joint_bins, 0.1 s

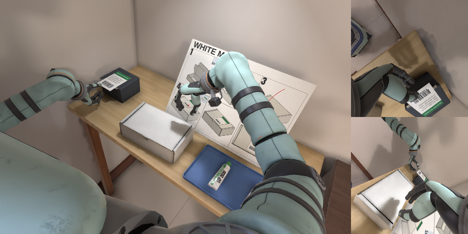R joints 53 30 -35 82 103 -91 -14, 515 -62 933, 0 0 -100, 13 99 0, 26, tips 13 20 104, 18 58 105, 4 59 106. L joints 13 31 -15 102 35 -72 -134, 542 302 856, 99 0 -17, 17 0 99, 20, tips 12 -23 105, 18 -55 106, 3 -55 105. Torso joints 291. Base. Camera 38 -202 1384, 67 24 -70, 40 -91 7

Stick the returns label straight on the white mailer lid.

128 128 128 128 128 128 128 83 128 128 128 128 128 128 128 128 128 132 127 127 123 128 129 128 25 128 127 128 128 129 128 128 129 128 128 128 128 128
